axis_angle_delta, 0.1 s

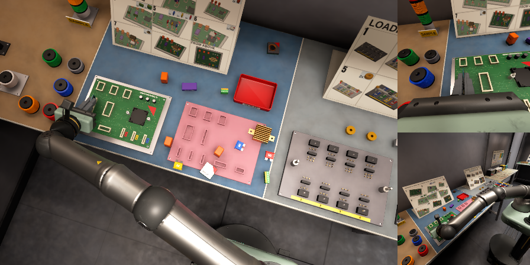R 409 695 45, 80 2 -60, 2 -100 -1, 3. Base. Camera 177 256 1048, 23 7 -97, 31 -95 0

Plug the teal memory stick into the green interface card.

position: 0.0 0.0 -1.9; rotation: -0.30 0.95 0.11 1.0; gripper: 0.0
base: 0.0 0.0 0.0
